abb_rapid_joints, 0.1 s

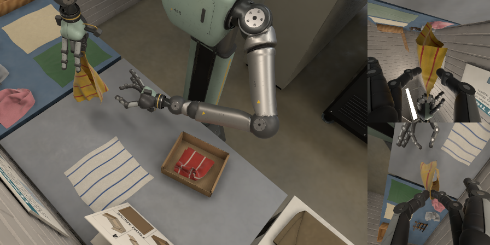R joints 142 30 -126 105 -73 40 135, 503 -186 404, 0 0 -100, 92 39 0, 0, tips 0 -6 145, 23 78 145, 0 10 148, -23 87 141. L joints 55 44 -108 118 27 -3 -42, 449 -77 197, 41 -91 -7, 91 41 1, 30, tips 0 25 145, 23 -101 131, 0 -23 147, -23 -102 129. Torso joints 790. Base. Camera 903 499 1202, -44 -26 -86, -62 78 8
T_ROB_R: MoveAbsJ [141.8,29.6,-125.8,105.5,-72.8,40.2,135.0], vmax, fine, tool0;
T_ROB_R: g_MoveTo 0.0;
T_ROB_R: Set_thumb [0.0,-6.5,145.1];
T_ROB_R: Set_index [23.0,77.8,145.1];
T_ROB_R: Set_middle [0.0,9.6,148.0];
T_ROB_R: Set_ring [-23.0,87.0,141.4];
T_ROB_L: MoveAbsJ [55.0,44.4,-108.4,117.6,27.3,-2.7,-41.7], vmax, fine, tool0;
T_ROB_L: g_MoveTo 30.2;
T_ROB_L: Set_thumb [0.0,25.2,144.9];
T_ROB_L: Set_index [23.0,-100.7,130.9];
T_ROB_L: Set_middle [0.0,-22.7,146.6];
T_ROB_L: Set_ring [-23.0,-102.2,129.3];
Set_torso [790.4];
Set_base [0.0,0.0,0.0];

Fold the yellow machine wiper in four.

T_ROB_R: MoveAbsJ [142.1,29.3,-126.3,105.4,-72.4,40.5,128.0], vmax, fine, tool0;
T_ROB_R: Set_thumb [0.0,10.7,136.1];
T_ROB_R: Set_index [23.0,78.4,144.7];
T_ROB_R: Set_middle [0.0,-19.3,132.7];
T_ROB_R: Set_ring [-23.0,89.0,140.0];
T_ROB_L: MoveAbsJ [58.7,44.6,-108.4,112.9,21.8,6.6,-36.9], vmax, fine, tool0;
T_ROB_L: g_MoveTo 30.0;
T_ROB_L: Set_thumb [0.0,25.0,144.9];
T_ROB_L: Set_index [23.0,-103.3,128.4];
T_ROB_L: Set_middle [0.0,-23.1,146.5];
T_ROB_L: Set_ring [-23.0,-102.3,129.1];
